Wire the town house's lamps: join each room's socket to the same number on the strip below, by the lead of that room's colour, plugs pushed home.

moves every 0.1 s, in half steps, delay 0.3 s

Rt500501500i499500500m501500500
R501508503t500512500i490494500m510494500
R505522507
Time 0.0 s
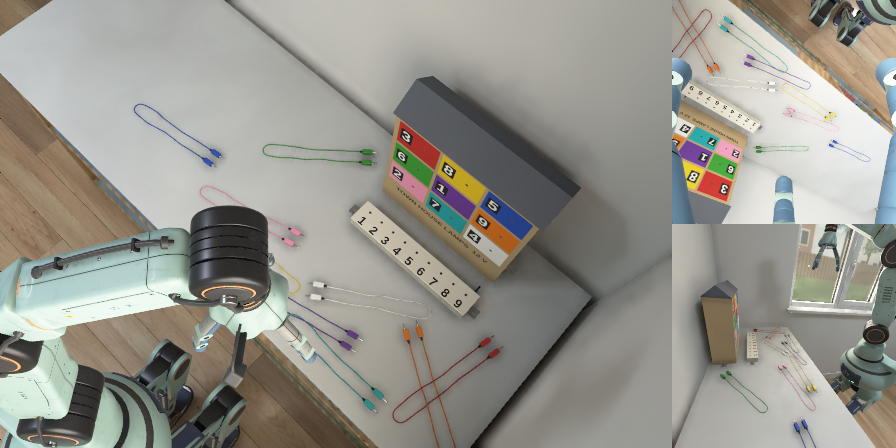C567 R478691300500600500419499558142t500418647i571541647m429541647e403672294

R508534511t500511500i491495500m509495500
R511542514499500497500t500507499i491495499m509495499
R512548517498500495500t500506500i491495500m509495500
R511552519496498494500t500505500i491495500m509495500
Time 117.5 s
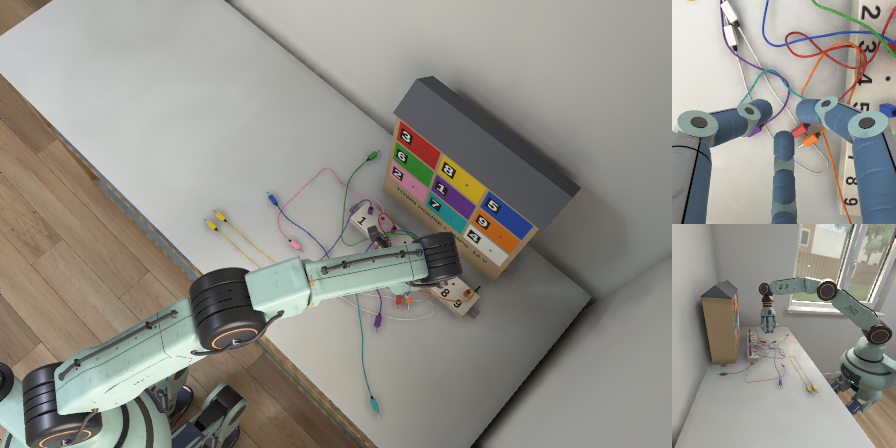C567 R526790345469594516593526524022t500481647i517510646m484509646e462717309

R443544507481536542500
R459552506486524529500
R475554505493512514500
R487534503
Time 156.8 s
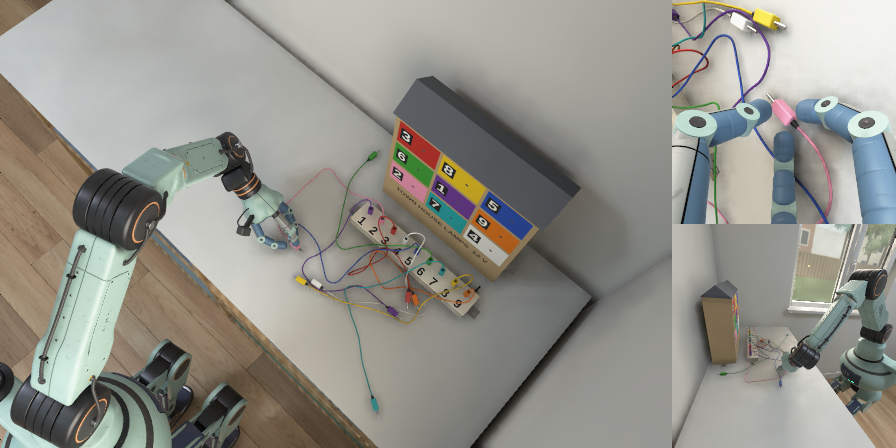C567 R478813373552572454446570547023t500480646i517510646m483510646e420706345

Ri502503502m500503502
Rt500505500i498501502m503501501
R501508498i497500501m504500501
R501514498t500505500i497500501
Rt500505500i496500501m504500501
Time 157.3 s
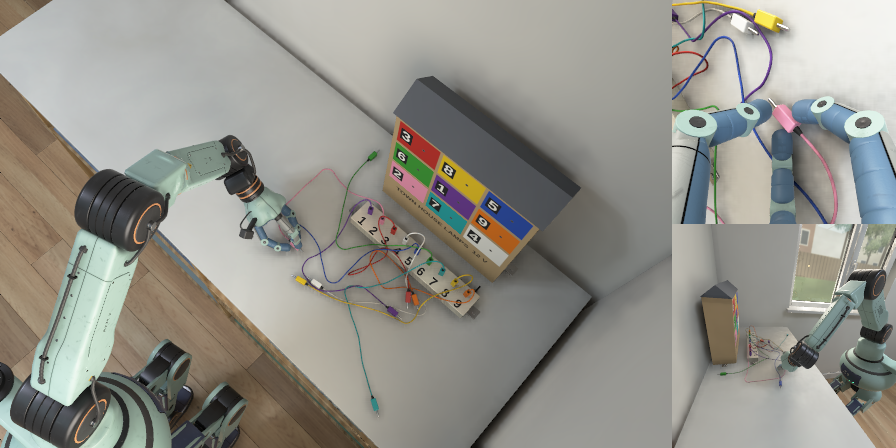C567 R479813372552572454446569547019t500481646i515507646m485507646e421706345

Rt500505500i500504501m500504501
Rt500505500
Rt500501499i498504500m502503500
R502496496t500506496i490499496m510498496
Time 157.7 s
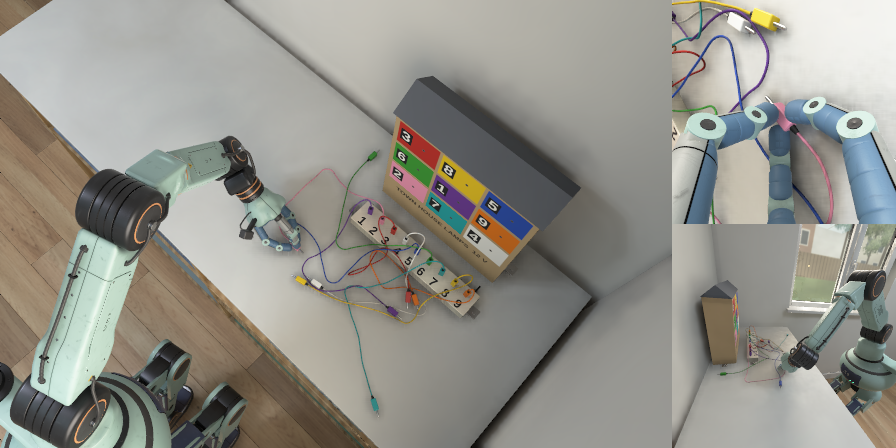C567 R479814372552572454446570547009t500487647i512502646m488502646e421707346

R501480498t500512493i482494491m518494491
R501452498t500515491i478490487m522490486
R500434500t500511494i479491487m522491486
R500452500t500508495i478492486
R500482500t500507496m522492486
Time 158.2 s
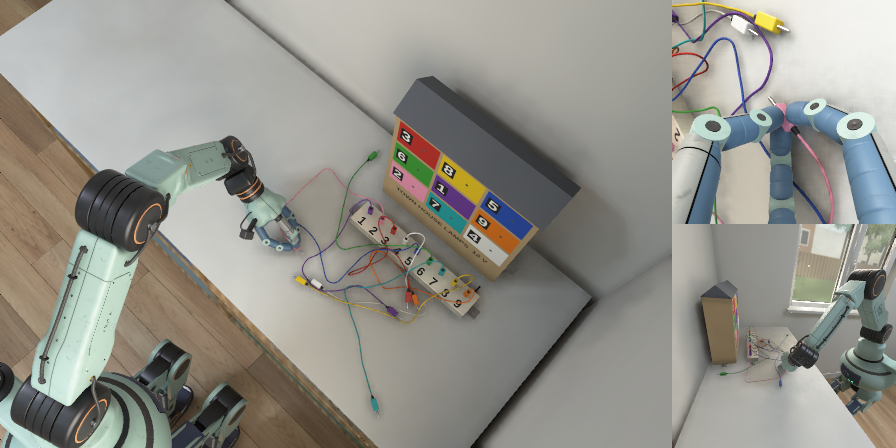C567 R479812372552572454446570547004t500493644i511503645m489503646e421705345

hold
Rm523492486
R499494502
R497466505496496498500
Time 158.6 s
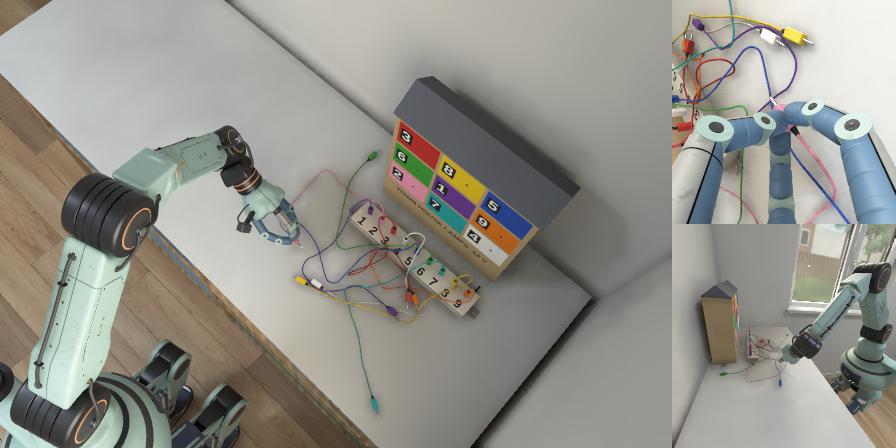C567 R479803372552572454446569547001t500495643i510503645m489502645e419700341

R500440509492488498500m523493485
R522434509481472497500i477493485
R547444508470456494500
R563460507465448494500
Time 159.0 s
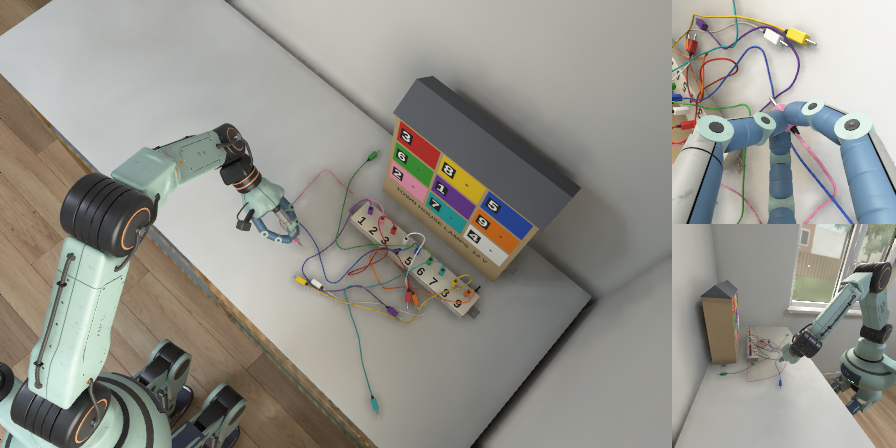C567 R479800373553571454446570546001t500495643i510502645m489502646e418699340

R564474506463446493500t500506497
R562482502463444493500m524493485
R560486501463444493500
R559490503463444493500i476494485m524494485
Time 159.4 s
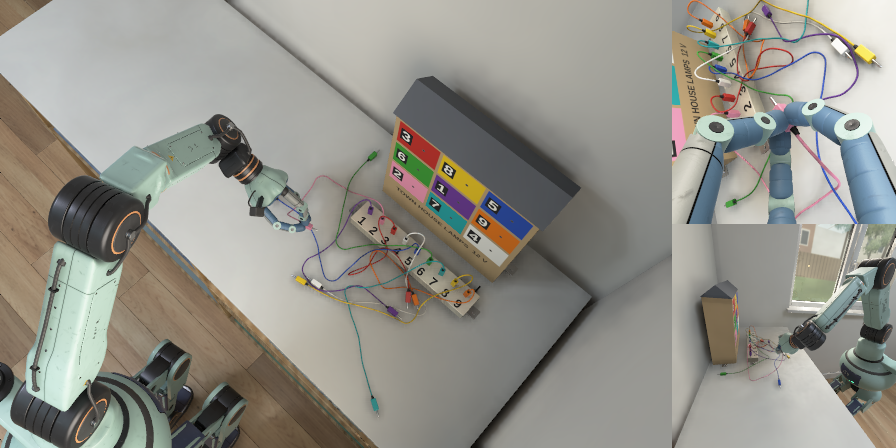C567 R488788375568561459439578514001t500495643i510503645m489502646e417696337

R560492501463444493500
R560494501466446492500
R562496502466446492500
R563498507465446494500m524494485
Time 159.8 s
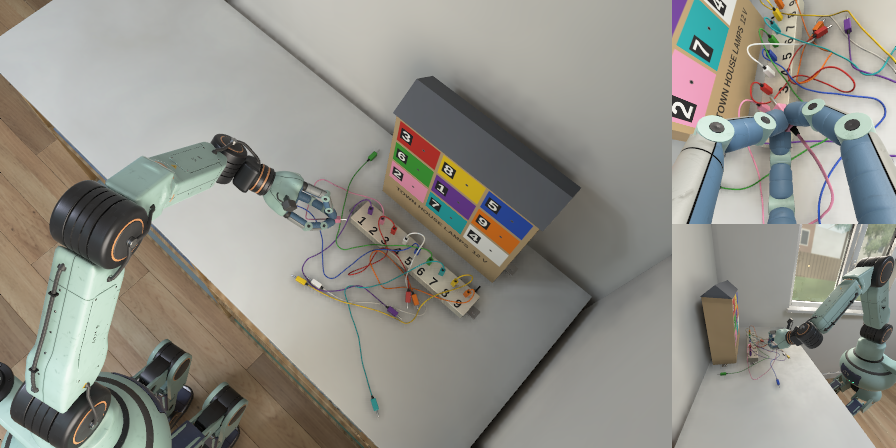C567 R502784376584548476446578468001t500495643i510503645m489502646e419694334

R564500510465448494500t500505497
R572504516465448494500i476494485
R576508527469450495500
R569508532479466496500m525495485
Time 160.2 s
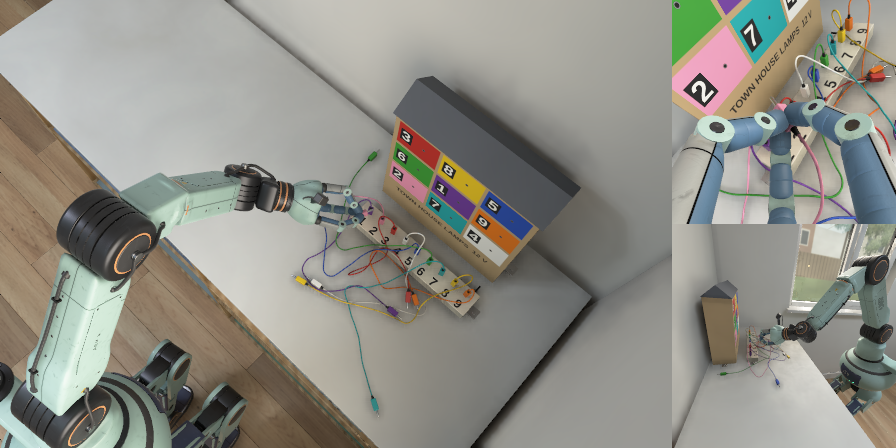C567 R516782377591540500471566431001t500495643i510503645m489502646e423693329

R555510532489480499500t500505498
R532506521t500504498
R511502505500498500500
Ri476495485
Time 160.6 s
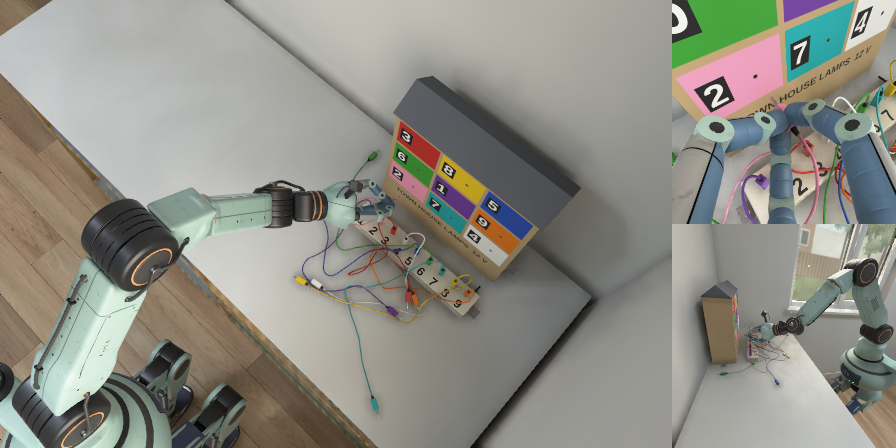C567 R531784383589540522499549413001t500495643i510503645m490503646e431696328

hold
Rm525495484
R504500506501498498500
R508500511t500503498
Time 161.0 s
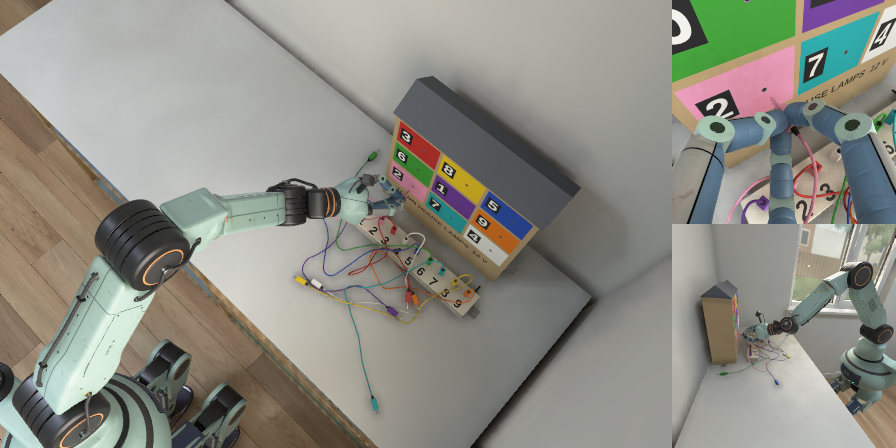C567 R535784386588540524503548412001t500495643i510503645m490503646e433699328

R510502512i475495484
R509502509
R509502509t500503499
R511500510
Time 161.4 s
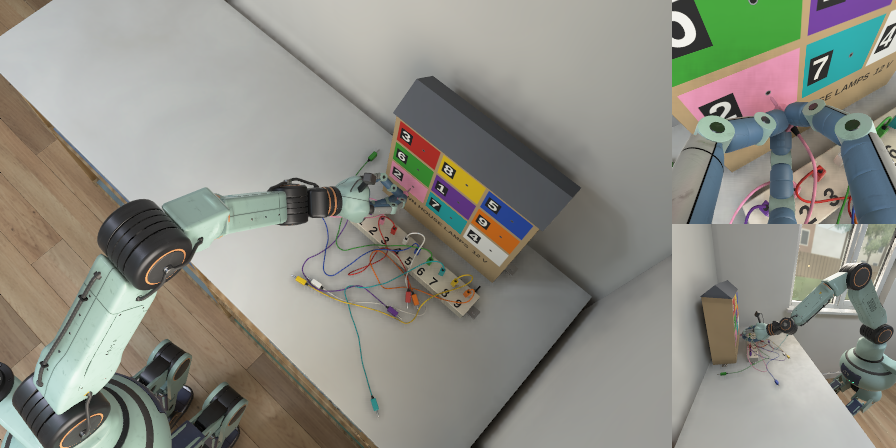C567 R536785388588539525504548412001t500495643i510503645m490503646e434699329

R507500508
Rt500502499
Rm526495484
hold
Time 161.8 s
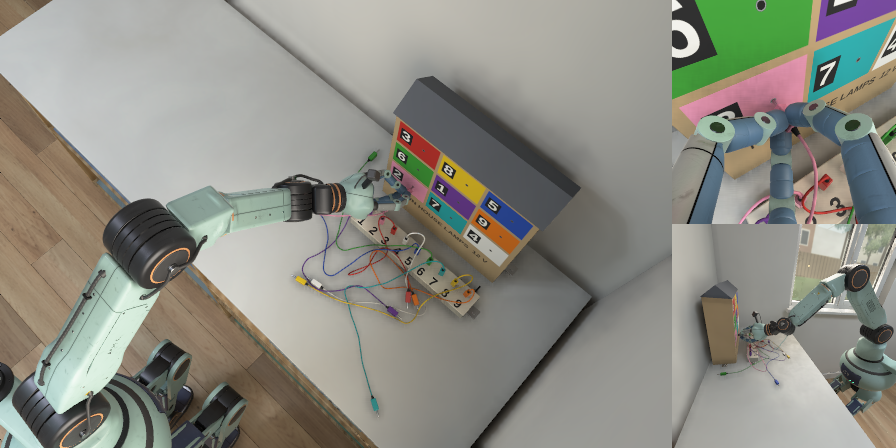C567 R538785389588539525504548412001t500496643i510504645m489503646e435701330

hold
R506502505
R512502511t500501500
R516502513
R520502514m526494483
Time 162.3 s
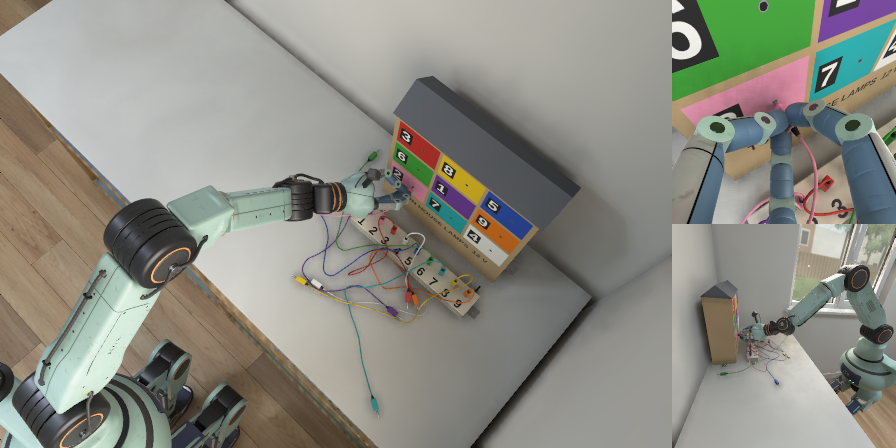C567 R539785390588539525504548412001t500495643i510504645m490503646e435701330

R520504514m526494483
Rt500508494i480490487m521490486
R508504502t500508495
R501504498t500507495
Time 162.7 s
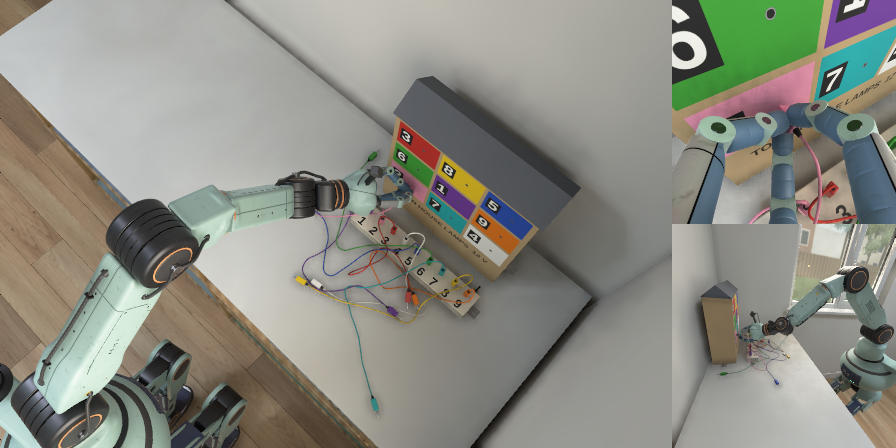C567 R540785391588539525504548412001t500496643i510505645m490505645e436703331

R501504498
Rm521491487
Rt500508495
hold
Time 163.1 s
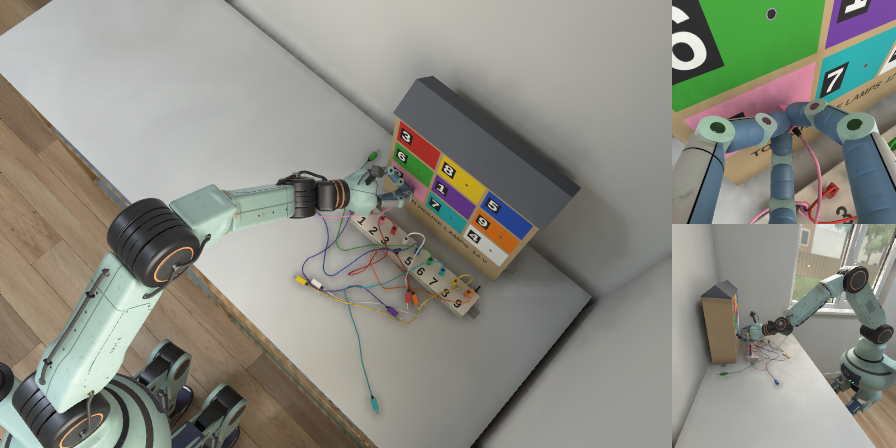C567 R540785391588539525504548412001t500496642i511503645m490503645e436703331

Rt500506496i484494491m516494491
R501502498t500502499i494498498m506498498
Rt500499500i501500500m499500500
R499502497t500497500i503502500m497502500
R497502496t500495500i504503500m496503500
R493502492t500490502i504505500m495505500
R489500490t500488503i504506501m496505501
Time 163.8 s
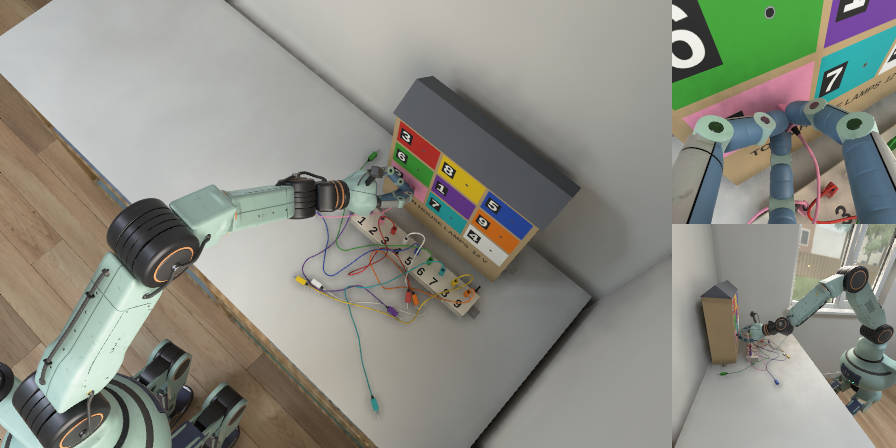C567 R540785391588539525504548412003t500495643i512503646m489503646e436702331

Rt500491503i501504501m498504501
R498500499t500496502
hold
hold
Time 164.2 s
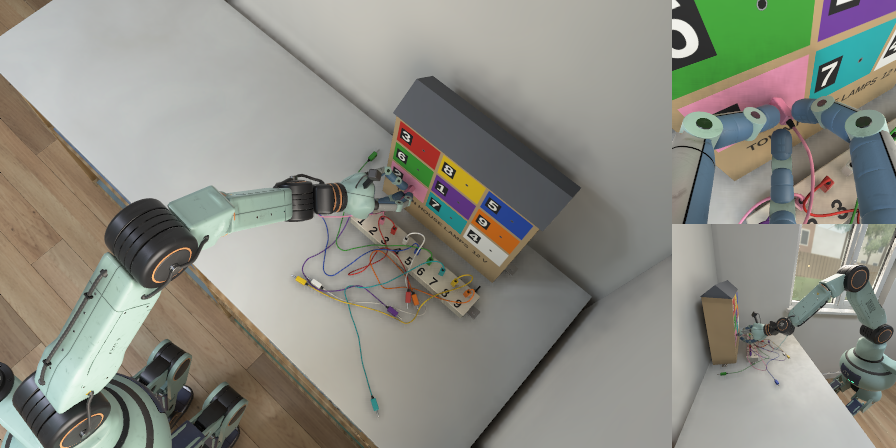C567 R538785389588539525504548412017t500485644i516507646m484507646e435701330

R470488489
R438474476
R417468456
R408472438
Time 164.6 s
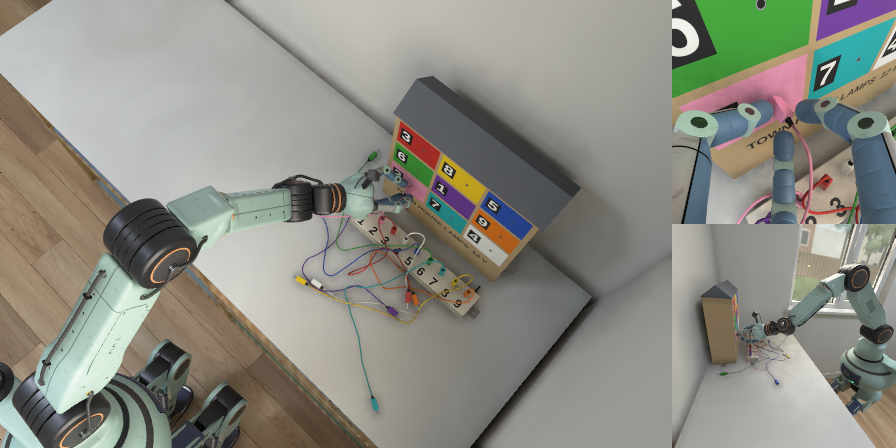C567 R537785389588539525504548412021t500481646i516510646m484509646e435701330

R409476427
R417482425
R433488437
R450492457
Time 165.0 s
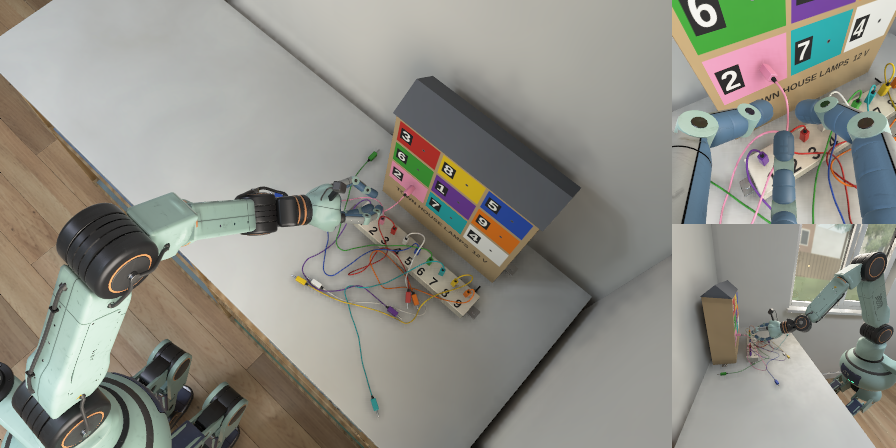C567 R519778378588539526504548412021t500481646i516510646m484509646e425690323

R471496477
hold
hold
hold
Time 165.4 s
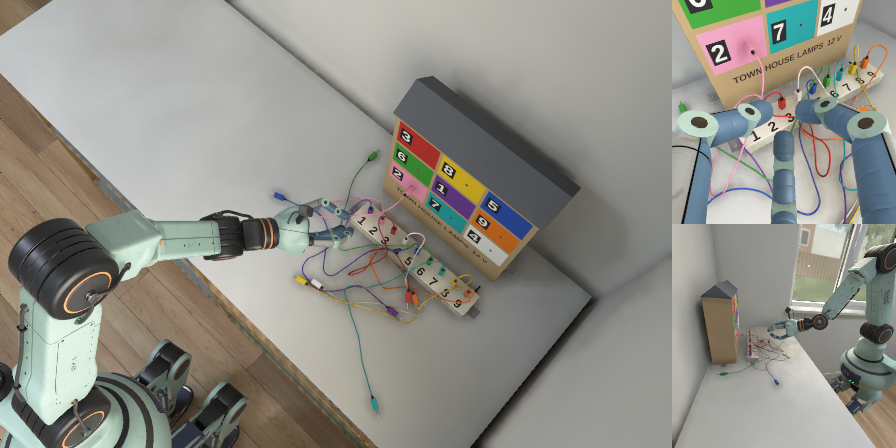C567 R506776366588539526504548412021t500481646i516510646m484509646e415681314

hold
B498496500
B496490500
B493482500
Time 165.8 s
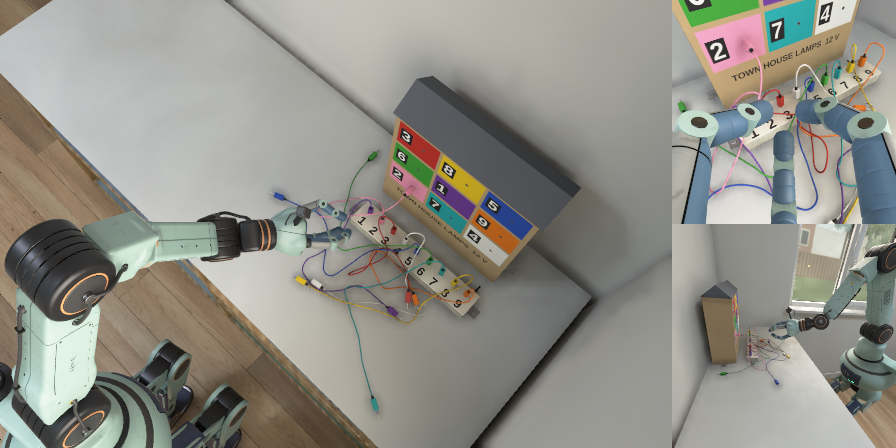C567 R505776366588539525504548412021t500481646i516510646m484509646e414680313

B491476500
B489472501
B487469501
B487467500
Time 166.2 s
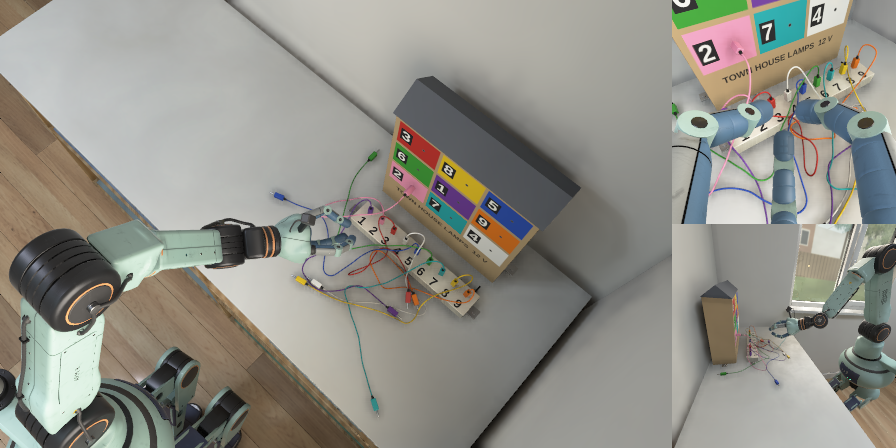C567 R509776361588539525504548412021t500481646i516510646m484509646e417680309

B487468500
B488470501
B490474501
B492480500
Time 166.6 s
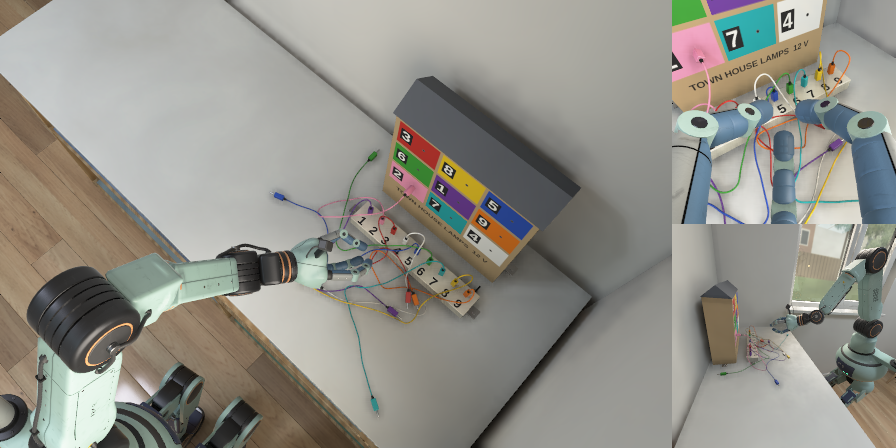C567 R517775348588539525504548412021t500481646i516510646m484509646e424680297

B495487500
B498494500
hold
R499500502
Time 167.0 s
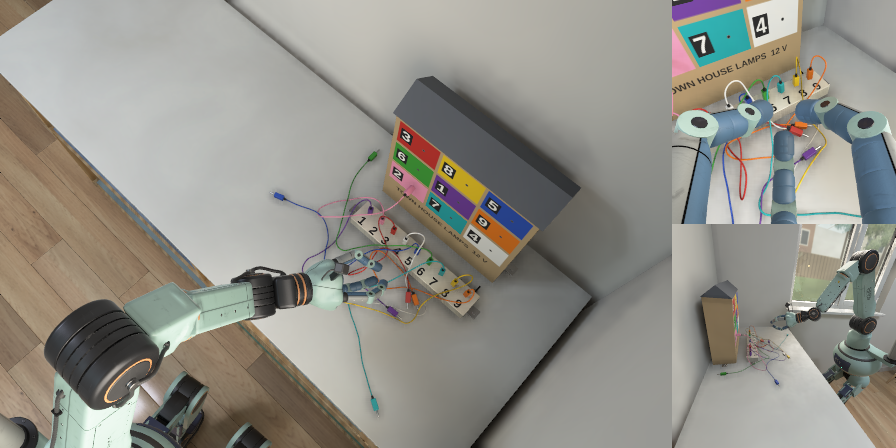C567 R523776339588539525504548412021t500481646i516510646m484509646e431680287

hold
hold
R494504529502496501500
R486510563507492504500
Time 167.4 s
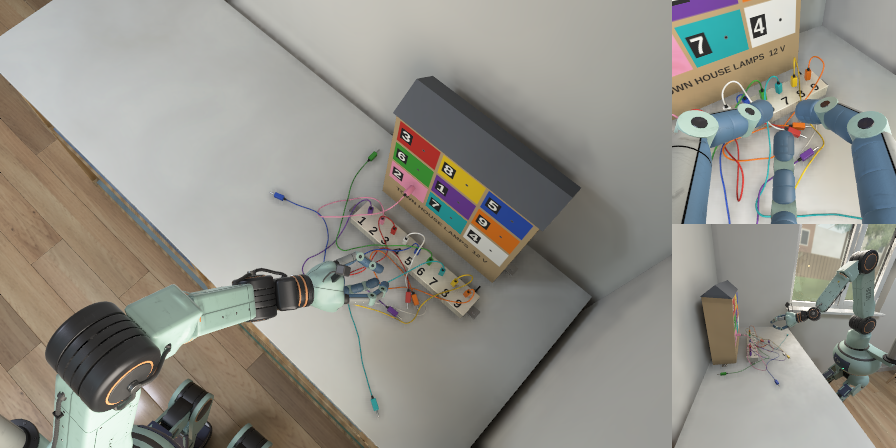C567 R523776339588539525504548412021t500481646i516510646m484509646e432680285

R480516588514490512500
R477518598522492518500
R476518604528494525500
R477522607532496530500
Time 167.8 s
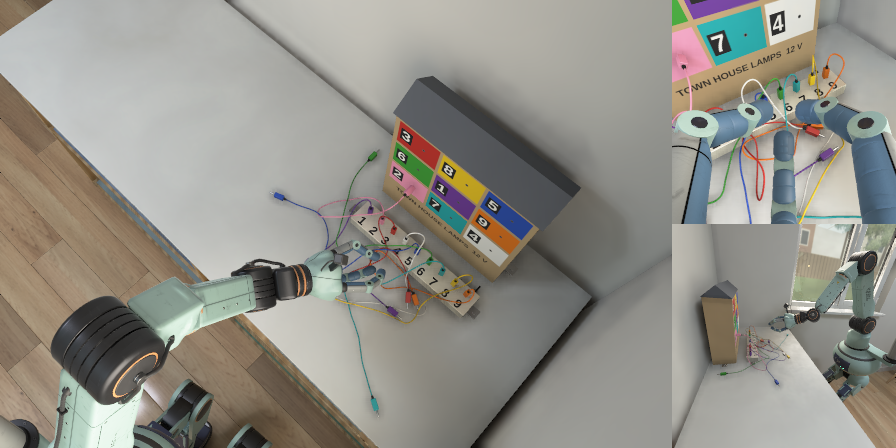C567 R521777348586540530506551414021t500481646i516510646m484509646e433682288

R476526609534500531500
R476530609533504528500
R477534607532506525500
R479538604532506525500
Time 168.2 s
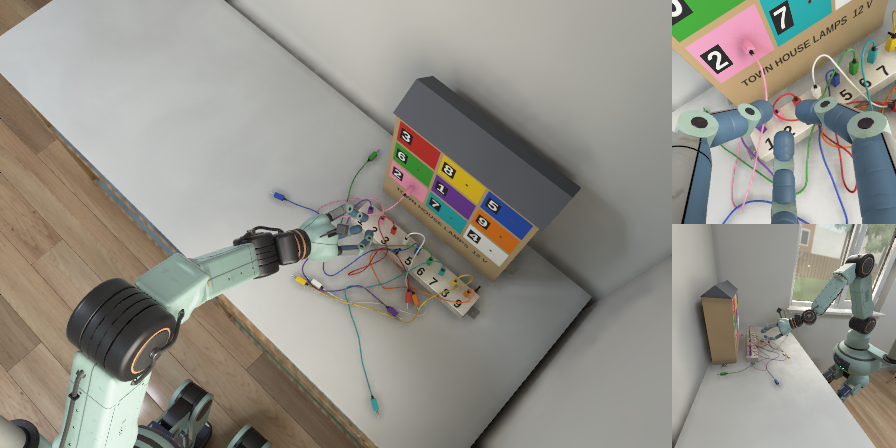C567 R516782371577548542496569427021t500481646i516510646m484509646e435686295

R483542604531506527500
R489546602528504528500
R499554594525504526500
R513558581519504521500
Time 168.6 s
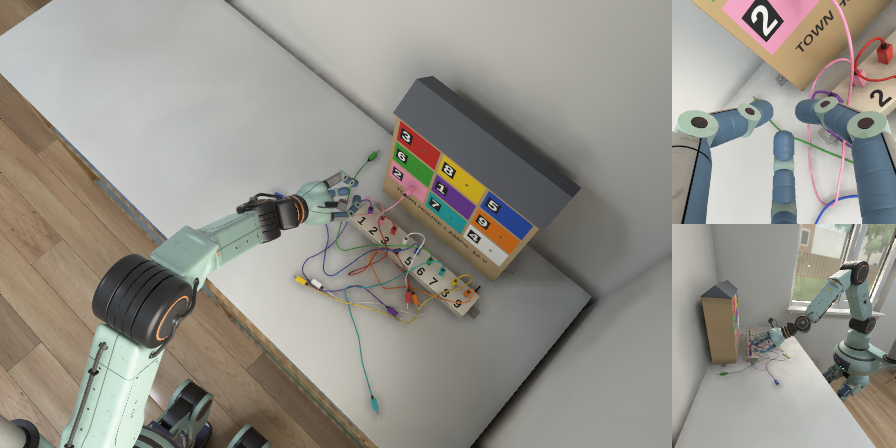C567 R511790395569552550478581446021t500481646i516510646m484509646e437695307

R524554559513504514500
R528544537
R520526519
R506508505503500499500
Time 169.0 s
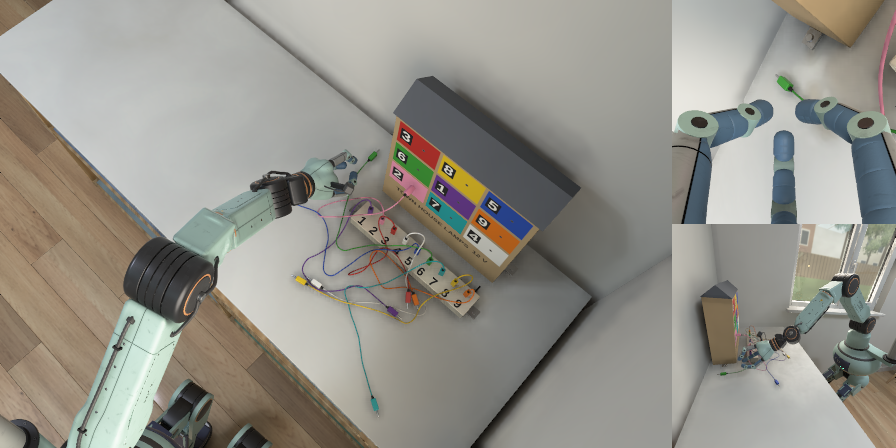C567 R511802414562555556461583461021t500481646i516510646m484509646e441709319

hold
hold
R525508522
R546518541
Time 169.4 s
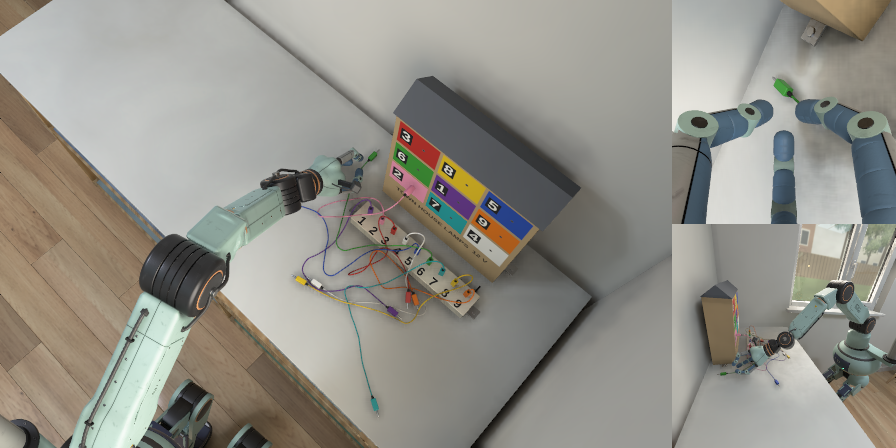C567 R514807418562554557460584464021t500481646i516510646m484509646e444717323

R542526537
R527526523
R519520516
R513514514500500500500
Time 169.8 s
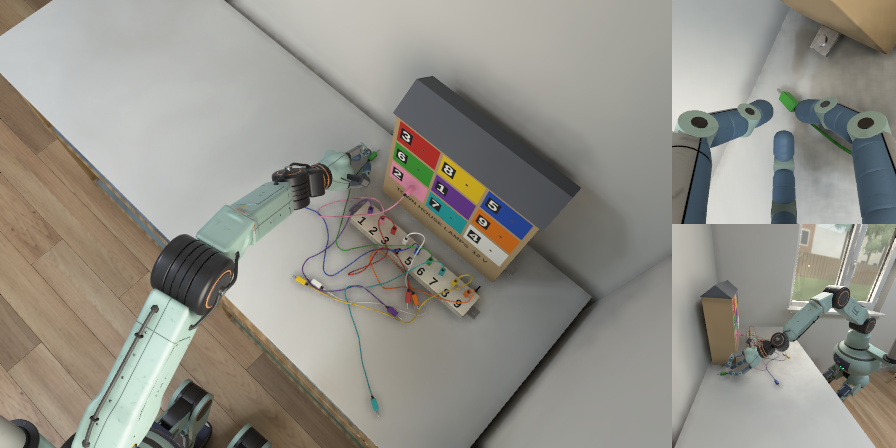C567 R520809423562554557460584463021t500481646i516510646m484509646e447723325

R507508508
hold
hold
R502502501
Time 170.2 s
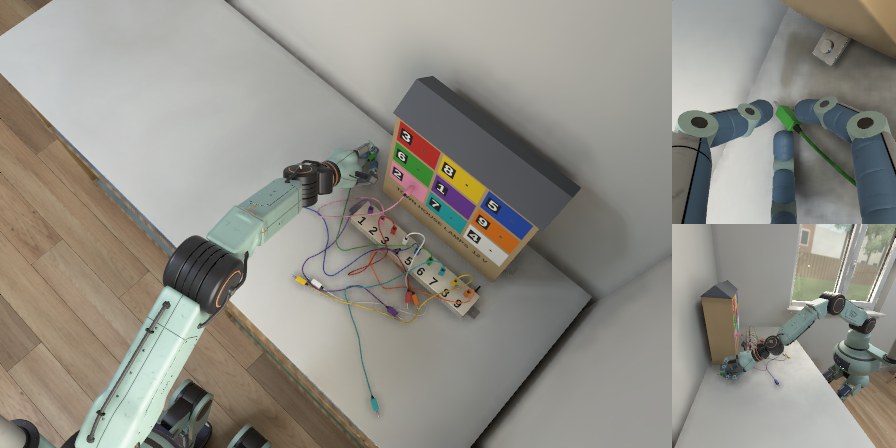C567 R524813427562554557460584463021t500481646i516509646m484509646e449731328

Ri501501501
R502504501t500505500i497499500m504498500
R501510503
R501512503t500505500i496499500
Rt500505500i496500501m504499501
Rt500505500i496501501m504500501
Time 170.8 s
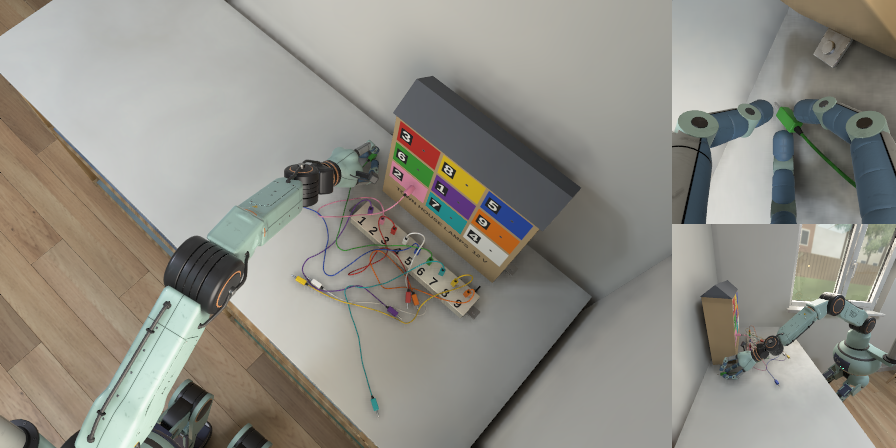C567 R524813427562554557460584463019t500482646i516508646m484508646e449731328

Rt500505500i495501500m505500500
R500500500t500505500i500504500m500503500
R496490498t500505500i500504500
R485474486t500502499i495500498m506500498
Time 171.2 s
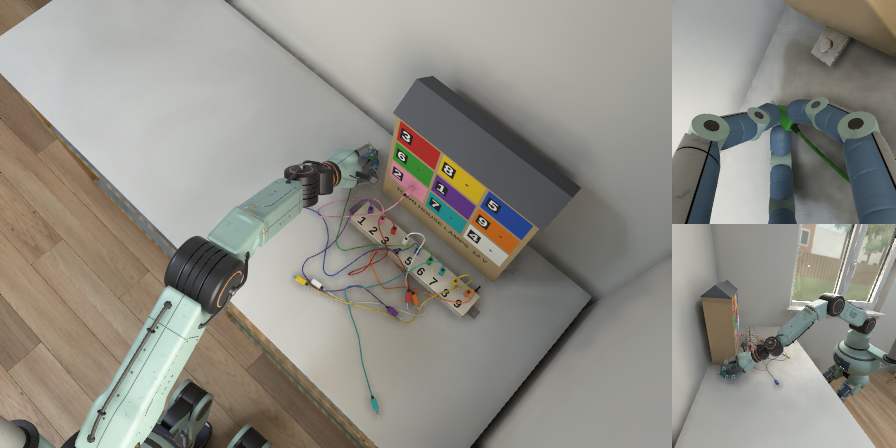C567 R524814427562554557460584463009t500489647i513504646m488504647e449732328

R466456469t500507495i486494493m515493492
R464458468t500512492i479489488m522488487
R482482482t500513491i477489485m523488484
R497498496m523490485
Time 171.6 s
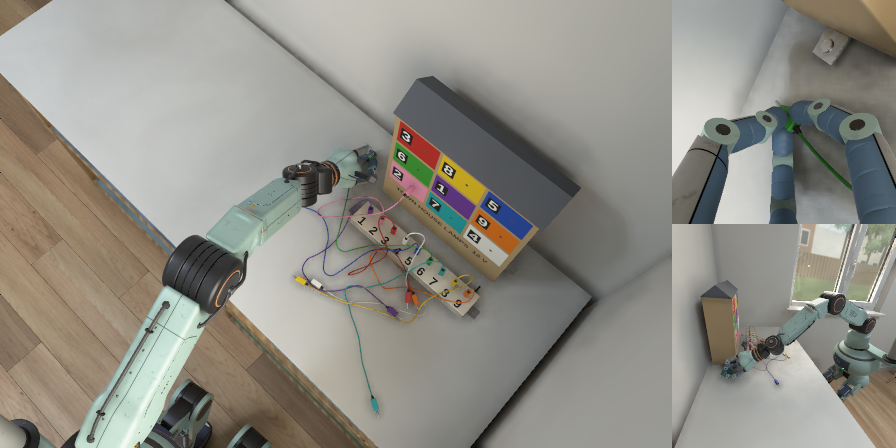C567 R523812425562554557460584463006t500494646i513507647m488506647e448729327

Rt500511493m523491485
hold
hold
R481480479496498500500
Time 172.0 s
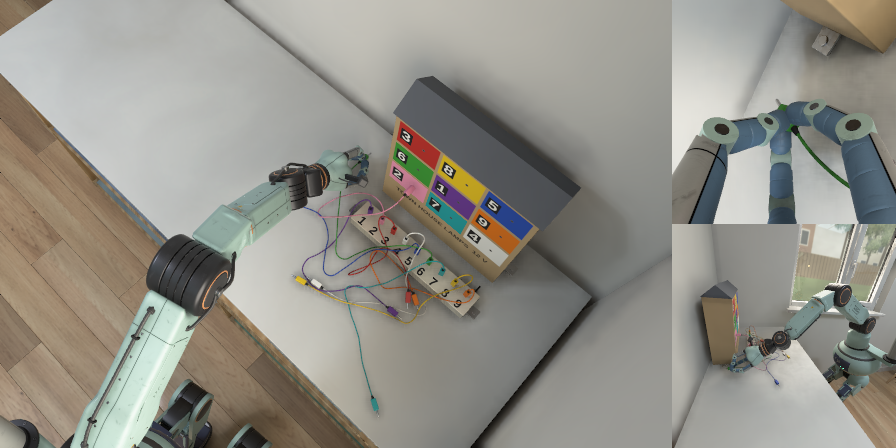C567 R518807421562554557460584463001t500497644i511504646m490503646e446720324

R461460458493496501500
R452444435488494496500
R451440419483492494500
R457438408480492490500
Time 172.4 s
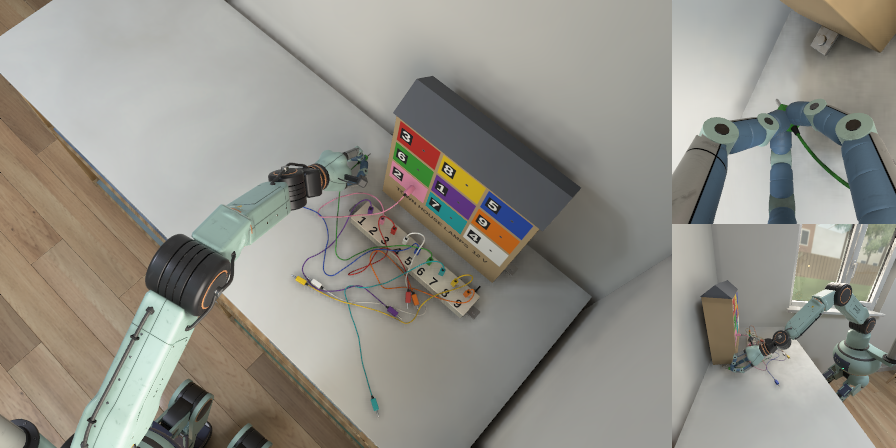C567 R517805420562555556460583462001t500497644i511504646m490503646e445718323

R461436400480492486500t500510494i477491486m524492485
R469438399480490483500
R475436395479490480500
R479436395480492478500
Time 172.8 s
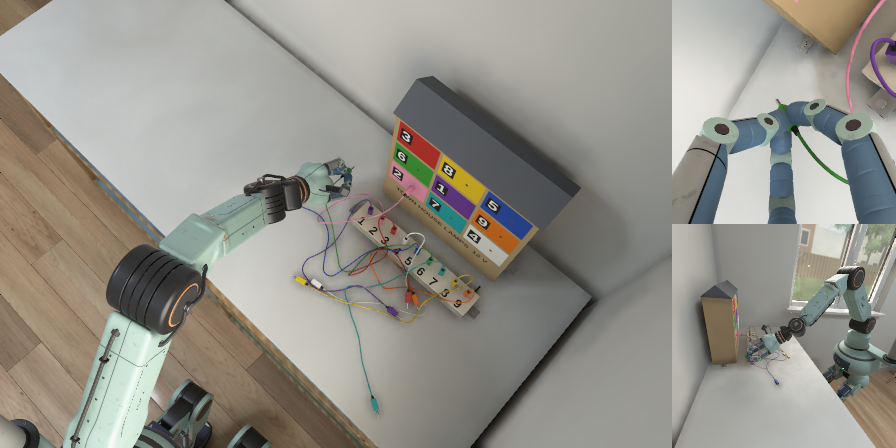C567 R506792403561558554467581451001t500497644i511504646m490503646e438698311

R492432397480494477500
R524432418483498476500
R555436445487502473500
R583454491489502472500
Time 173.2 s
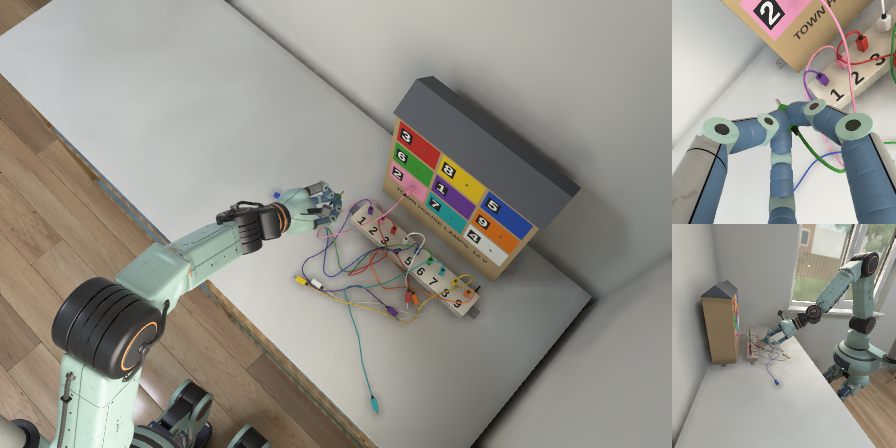C567 R501778381566556550483577438001t500497644i511504646m490503646e429683293

R602474534490502475500
R601494558493502478500
R592502567495500479500t500509495i476491485m525493485
R570506560499500484500
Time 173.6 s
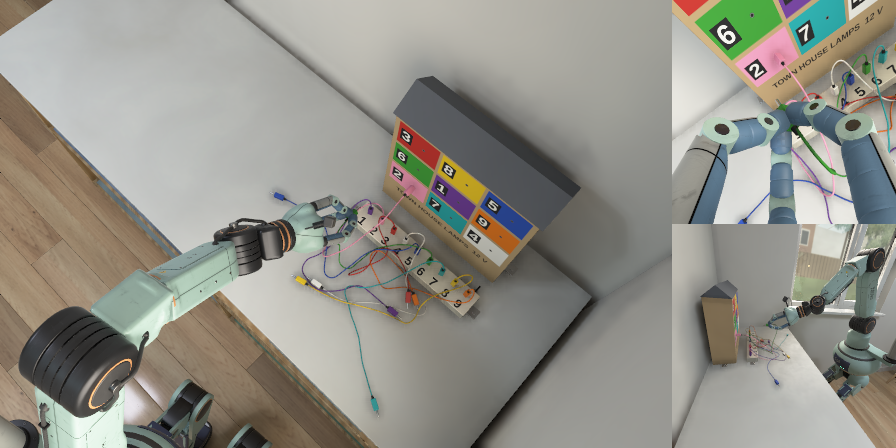C567 R511764369575547546498572431001t500497644i511504646m490503646e427679285

R553506550503502490500
R530504529
hold
hold
